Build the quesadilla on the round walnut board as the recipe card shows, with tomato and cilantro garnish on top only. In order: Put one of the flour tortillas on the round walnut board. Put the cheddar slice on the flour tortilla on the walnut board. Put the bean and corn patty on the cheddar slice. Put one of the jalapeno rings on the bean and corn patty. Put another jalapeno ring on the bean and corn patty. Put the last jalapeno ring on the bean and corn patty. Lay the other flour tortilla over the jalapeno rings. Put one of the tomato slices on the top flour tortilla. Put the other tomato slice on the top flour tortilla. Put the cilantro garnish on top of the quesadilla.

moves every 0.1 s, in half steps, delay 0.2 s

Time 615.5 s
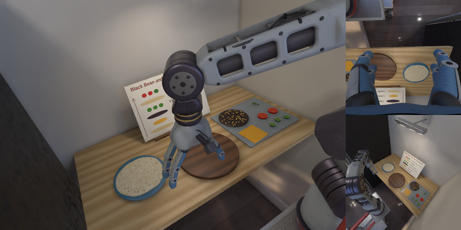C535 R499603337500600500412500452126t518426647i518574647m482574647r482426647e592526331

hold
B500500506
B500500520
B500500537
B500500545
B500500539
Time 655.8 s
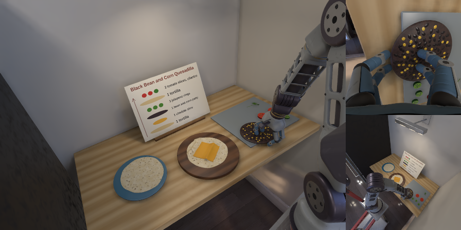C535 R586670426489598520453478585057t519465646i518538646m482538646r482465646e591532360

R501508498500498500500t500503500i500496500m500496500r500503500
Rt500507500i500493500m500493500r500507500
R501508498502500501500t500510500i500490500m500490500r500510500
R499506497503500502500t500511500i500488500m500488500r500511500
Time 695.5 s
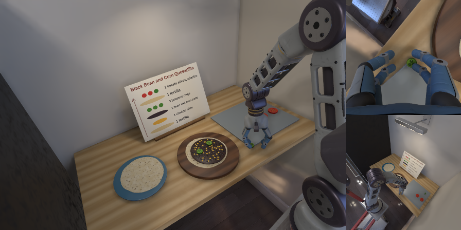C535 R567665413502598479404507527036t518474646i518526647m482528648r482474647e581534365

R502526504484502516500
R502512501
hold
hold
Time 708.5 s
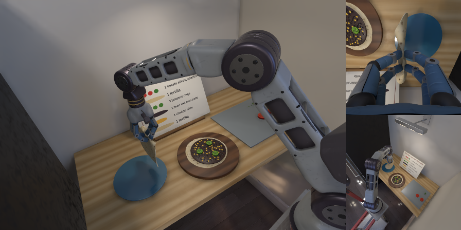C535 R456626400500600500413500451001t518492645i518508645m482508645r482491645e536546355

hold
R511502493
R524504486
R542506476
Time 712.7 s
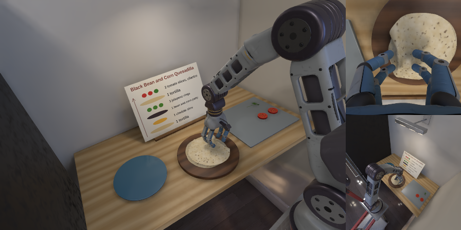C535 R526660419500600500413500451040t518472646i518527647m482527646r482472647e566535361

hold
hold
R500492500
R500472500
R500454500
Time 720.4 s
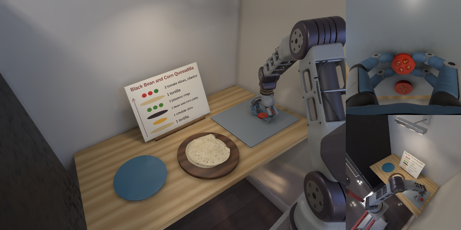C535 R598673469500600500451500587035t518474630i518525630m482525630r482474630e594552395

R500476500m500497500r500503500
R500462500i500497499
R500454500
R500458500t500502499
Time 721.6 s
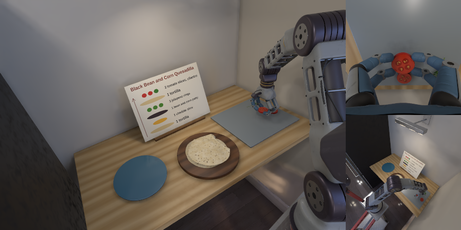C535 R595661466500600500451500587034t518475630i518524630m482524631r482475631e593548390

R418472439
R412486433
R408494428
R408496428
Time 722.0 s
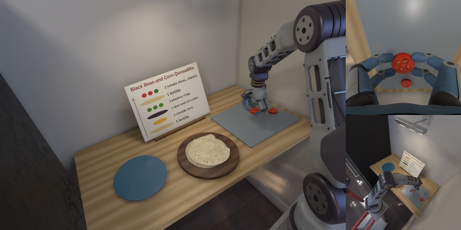C535 R579654455500600500451500587034t518475630i518524630m482524631r482475631e586540378

R408500428
R408500428
R407500430
R407500430
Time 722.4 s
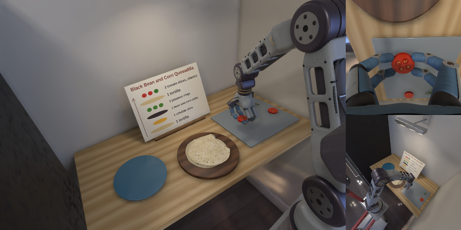C535 R560653440500600500451500587034t518475630i518524630m482524631r482475631e580535368

R408500428
R408500428
R407498430
R408500428
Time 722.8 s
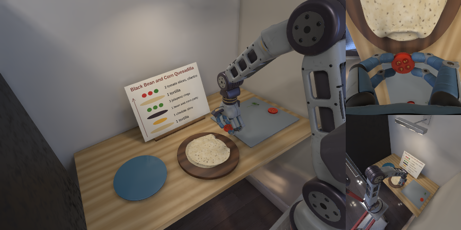C535 R538653424500600500451500587033t518475630i518524630m482524631r482475631e573533359

R408500428
R410504432
R425516443
R443532455
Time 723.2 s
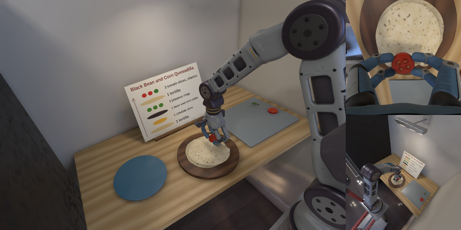C535 R519654410500600500451500587033t518475630i518524630m482524631r482475631e566532353

R467546474
R485550489
R497542498
R500530500500500500500
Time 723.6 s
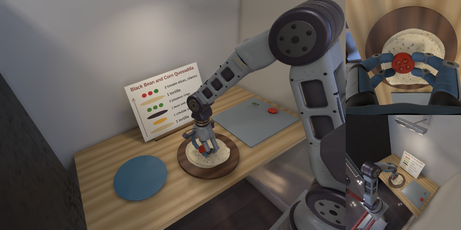C535 R511660404500600500451500587033t518475630i518524630m482524631r482475631e561534354

hold
R500504500
R500500500
hold
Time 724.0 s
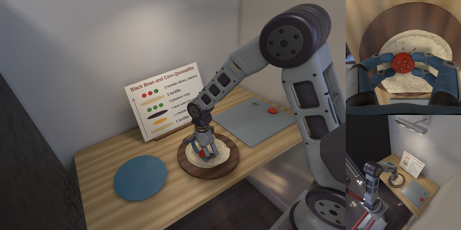C535 R511666404500600500451500587033t518475630i518524630m482524631r482475631e558536357

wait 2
Rt500501500r500502499
R500498500t500498501i500502500m500502500r500499500
Rt500496501i500506500m500505500r500495500
Rt500495500i500507500m500506500r500494500
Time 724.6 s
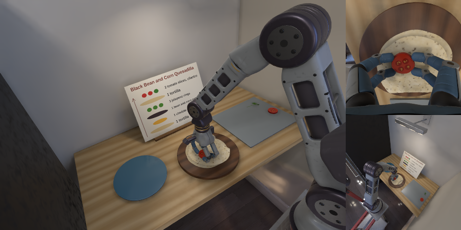C535 R511666404500600500451500587034t518474630i518524630m482524631r482475631e558536357

Rm500505500
hold
hold
hold
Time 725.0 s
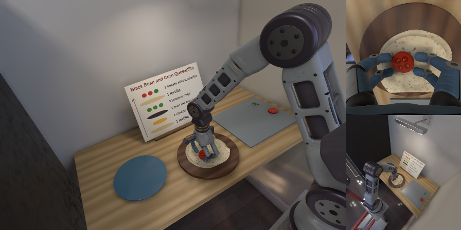C535 R511666404500600500451500587045t518469630i518531631m482530631r482469631e558536357

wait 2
R500490500
R500476500
R505454503
R515434511
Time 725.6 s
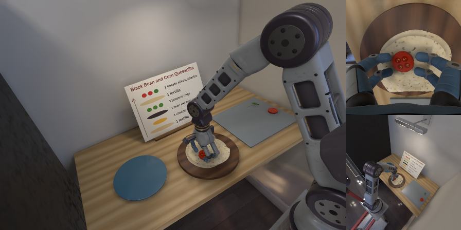C535 R511663404500600500451500587046t518469630i518531630m482531631r482469631e559535356

R535436527
R561462547
R582486561
R591496566
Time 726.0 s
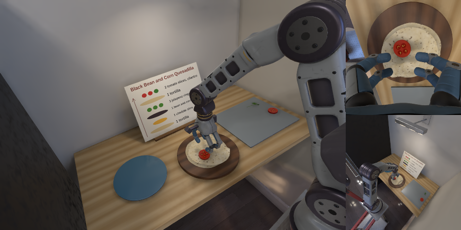C535 R518652409500600500451500587046t518469630i518531630m482531631r482469631e567532353

R593500567
R591502566
R591500566
R591500566
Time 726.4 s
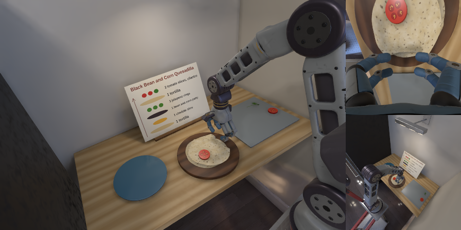C535 R534652420500600500451500587046t518469630i518531630m482531631r482469631e571532356

R593500567
R593500567
R591500566
R590500568
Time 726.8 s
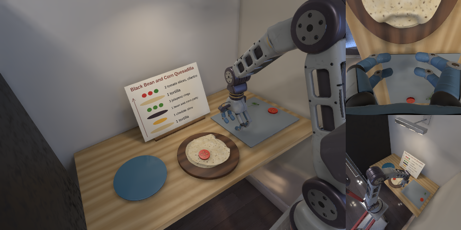C535 R553652434500600500451500587046t518469630i518531630m482531631r482469631e577533362

R590502568
R591502566
R591502566
R591500566
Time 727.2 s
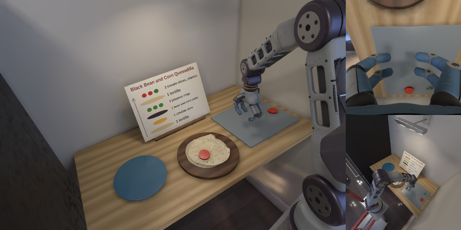C535 R572652447500600500451500587046t518469630i518531630m482531631r482469631e583536370

R591500566
R591500566
R591504566
R590510568
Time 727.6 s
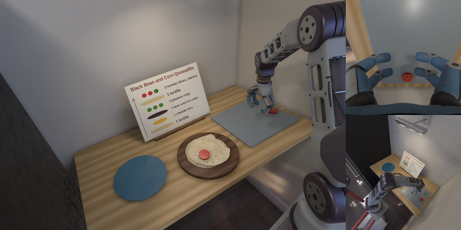C535 R591652461500600500451500587046t518469630i518531630m482531631r482469631e589540379

R582520561
R568530551
R551532539
R535526527
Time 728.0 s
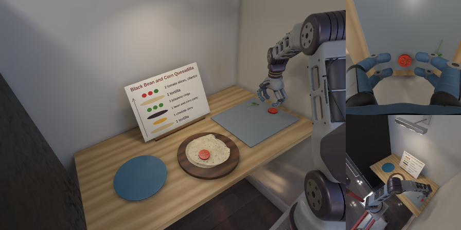C535 R610655474500600500451500587046t518469630i518531630m482531631r482469631e599550392

R522516515
R510506506
hold
hold
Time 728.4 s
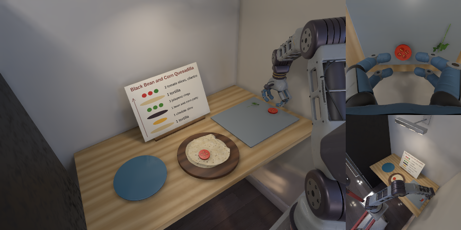C535 R615659478500600500451500587046t518469630i518531630m482531631r482469631e601553396

hold
R498528499
R497556498
R498570496
R499558497
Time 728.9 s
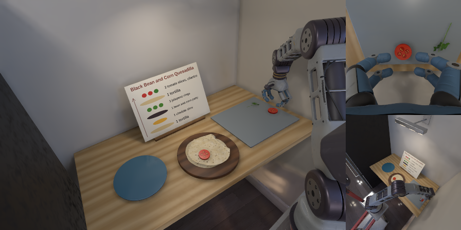C535 R615660478500600500451500587046t518469630i518531630m482531631r482469631e602554396

R501542498
R500526500
R500512500
hold
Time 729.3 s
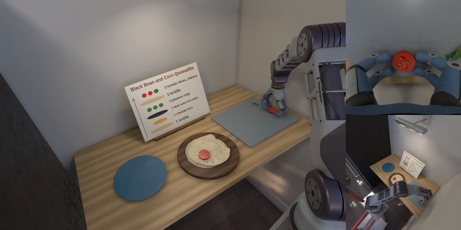C535 R615673478500600500451500587046t518469630i518531630m482531631r482469631e602558401

Rt500499501m500499500
Rt500503499i500495499m500496499r500505499
Rt500504499i500493499m500493499r500507499
Rt500503500i500495500m500495500r500505500
hold
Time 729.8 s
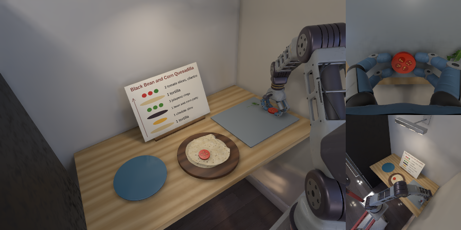C535 R615674478500600500451500587041t518471629i518528629m482527629r482472629e602559401

R500500500m500500501
R500492500
R500482500t500501501m500500501
R500468500t500502500i500498500m500499500r500502500
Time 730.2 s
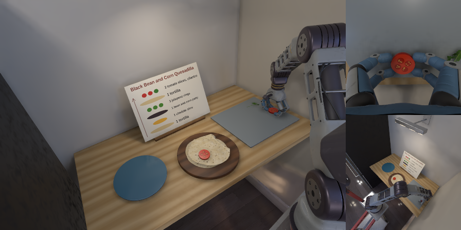C535 R615673478500600500451500587038t518472630i518526629m482525630r482474630e602559401

R500458500m500498500
R500452500i500498500
R500466500t500501500i500500501m500500501r500500501
Rm500500501
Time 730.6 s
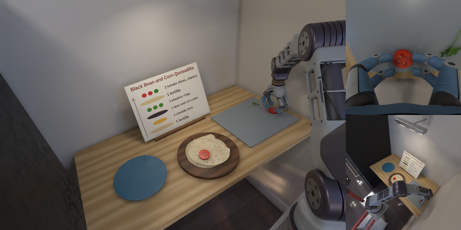C535 R615667478500600500451500587035t518474630i518524630m482524630r482475630e602556399

Rt500502500i500499500m500498500r500502500
Ri500499500m500499500r500501500
R500502500t500502500r500501500
R500510500t500500501i500501500m500502500r500499500
R501520498t500496500i500505500m500505500r500495500
R503526499t500493500i500507500m500507500r500493500
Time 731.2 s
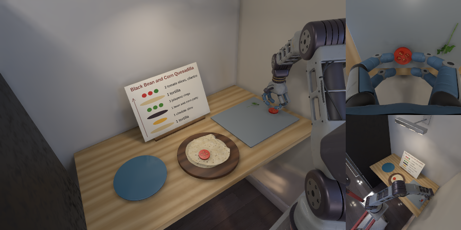C535 R615664478500600500451500587032t518476630i518524630m482523630r482476630e602555397

R503528499m500506500
R502528501
R500528500
R500524500
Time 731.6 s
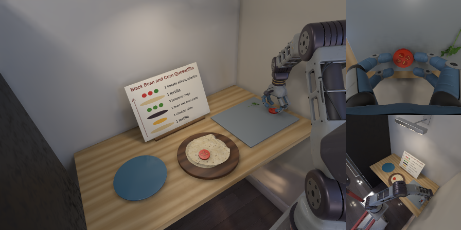C535 R615668478500600500451500587044t518470630i518529630m482529631r482470630e602556399

R500518500
R500510500
hold
Ri500501501r500500501
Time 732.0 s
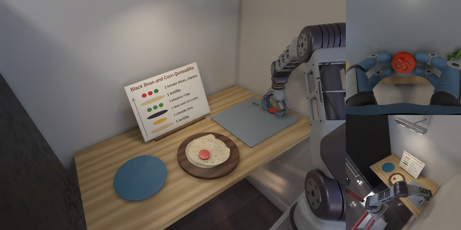C535 R615673478500600500451500587046t518469630i518530630m482531630r482469630e602558401

Rt500499501i500500501
Rt500502500i500496499m500496499r500504499
Rt500503500i500494499m500494499r500506499
Rt500503499m500494499
Rt500503500
R500502500i500498500m500498500r500502500
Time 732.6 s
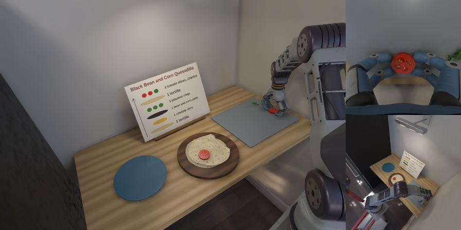C535 R615673478500600500451500587040t518471630i518527629m482527629r482473629e602558401

R500498500i500499501m500500501r500501501
R500492500m500500501
R500480500t500501500i500498500m500499500r500502500
R500468500t500502500m500498500
R500456500i500497500
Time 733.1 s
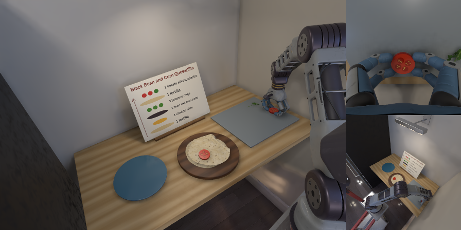C535 R615672478500600500451500587037t518472630i518526630m482525630r482474630e602558400

R500452500m500498500r500502500
R500468500
R500488500t500502500
Ri500497499r500502499
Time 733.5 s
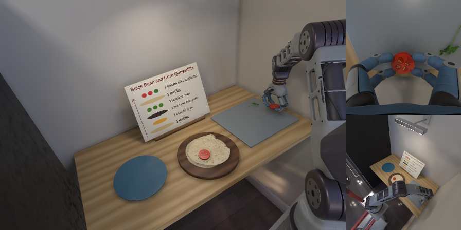C535 R615664478500600500451500587036t518473631i518525631m482524630r482475630e602555397

Rm500498499
R495498497t500502499r500503499
R475480483
R453462466m500498500
